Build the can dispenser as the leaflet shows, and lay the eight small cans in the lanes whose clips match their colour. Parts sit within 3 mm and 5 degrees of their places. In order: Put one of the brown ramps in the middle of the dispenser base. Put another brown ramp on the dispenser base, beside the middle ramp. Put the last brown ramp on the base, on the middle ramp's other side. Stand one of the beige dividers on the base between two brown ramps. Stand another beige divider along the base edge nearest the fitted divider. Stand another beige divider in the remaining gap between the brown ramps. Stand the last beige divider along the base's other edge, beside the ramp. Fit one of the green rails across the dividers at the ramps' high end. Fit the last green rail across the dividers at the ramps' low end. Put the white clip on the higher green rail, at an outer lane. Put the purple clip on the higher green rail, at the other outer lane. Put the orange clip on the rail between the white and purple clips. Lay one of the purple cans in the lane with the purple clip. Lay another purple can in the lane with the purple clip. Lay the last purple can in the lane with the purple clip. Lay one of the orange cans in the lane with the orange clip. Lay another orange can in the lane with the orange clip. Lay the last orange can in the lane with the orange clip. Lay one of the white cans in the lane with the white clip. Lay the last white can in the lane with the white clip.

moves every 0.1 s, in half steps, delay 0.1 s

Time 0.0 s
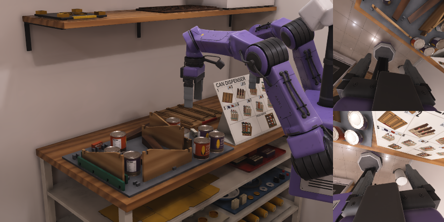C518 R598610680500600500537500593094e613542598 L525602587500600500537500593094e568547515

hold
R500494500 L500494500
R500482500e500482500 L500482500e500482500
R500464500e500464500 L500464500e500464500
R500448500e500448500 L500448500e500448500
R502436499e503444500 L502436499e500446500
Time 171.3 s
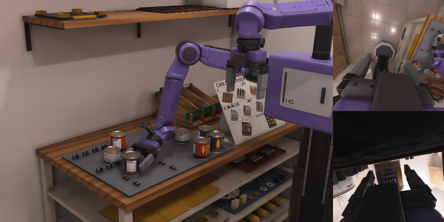C518 R468667594444535425580500440086e522567642 L559578533500600500429500571094e642524544

hold
R500500500500500500460
R500500500500500500460
R500498500500500500460
R500498500500500500490
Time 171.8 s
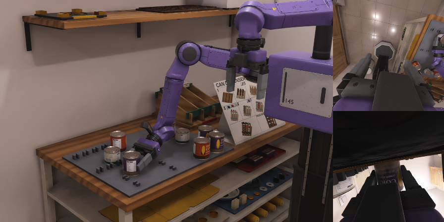C518 R468667594444536425580500440067e522567642 L559578533500600500429500571094e642524544

R500498500500500500490
R500498500500500500490
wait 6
R503498500
hold
hold
hold
R502470499
R502438499503500497500
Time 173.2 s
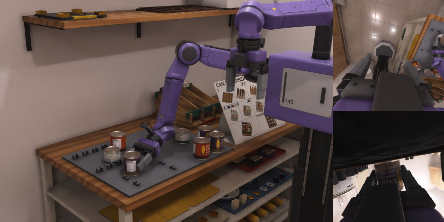C518 R468667594444536425580499440067e522567642 L559578533500600500429500571094e642524544

R505402509508498494500e537398498
R513386528514498488500e556374492
R527386564517500483500e571368498
R537400594522502479500e578378503
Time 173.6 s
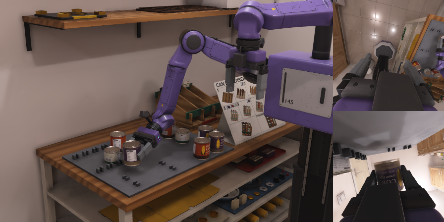C518 R469654596446541426581499441067e527552641 L559578533500600500429500571094e642524544

R545426623525502477500e576400504
R550450638528500474500e567424499
R553474645529500473500e553448492
R556490649533502470500e538466484
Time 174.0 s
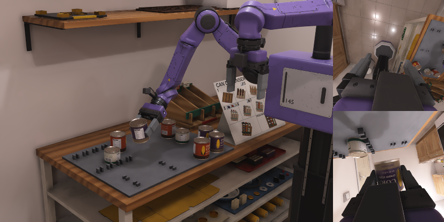C518 R476639615452557433580497440067e540534642 L559578533500600500429500571094e642524544

R558500647534502469500e525482477
R559504649536502468500e511494473
R560506650537502466500e500506472
R560506653539504465500e490514472
